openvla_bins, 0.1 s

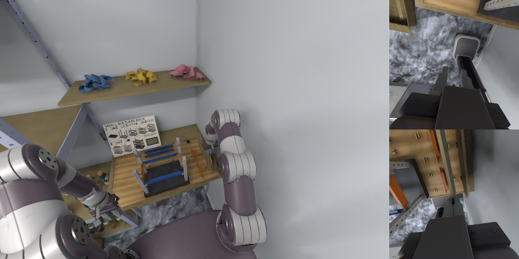R 99 160 905, 0 71 70, 95 -22 23, 5. L -376 402 613, 11 80 58, 95 -27 19, 31. Base. Camera 987, 0 -72 -69

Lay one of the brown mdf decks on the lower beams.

128 121 120 142 127 129 0 128 128 128 128 128 128 84 128 128 128
